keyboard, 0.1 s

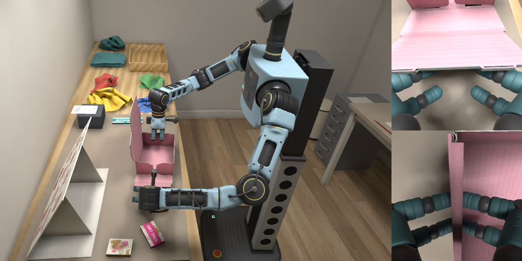R -107 828 1101, 1 100 -6, 3 -6 -100, 2, tips 19 -9 106, 19 9 106, -19 9 106, -19 -9 106. L -90 832 768, -3 71 71, 100 4 0, 35, tips 19 25 110, 19 -25 110, -19 -25 110, -19 25 110. Base. Camera 1669, 5 57 82, 100 -8 0

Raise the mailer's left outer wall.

R> a1 x2 index 0 1 1 ring 0 0 -2 L> d1 r4 w6 i1 e2 j3
